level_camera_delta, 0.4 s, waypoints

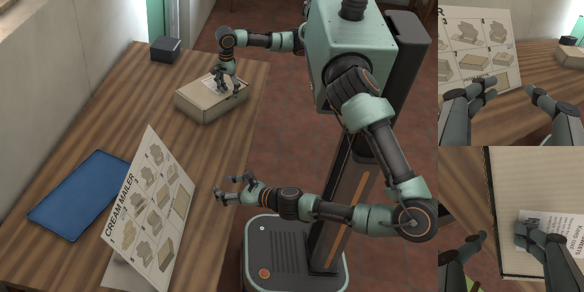R 84 1073 1432, 7 100 -6, -71 9 70, 43, tips 0 -48 146, 12 12 143, -12 11 143. L 64 993 847, -74 38 56, 60 0 80, 44, tips 0 31 145, 12 -30 146, -12 -30 147. Base. Camera 1944, 3 70 72, 100 -5 0

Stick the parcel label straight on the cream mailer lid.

R460500540500499500501t500500500i500501501m500501500 L500499500500500500499i500499501m500501500 B500500501
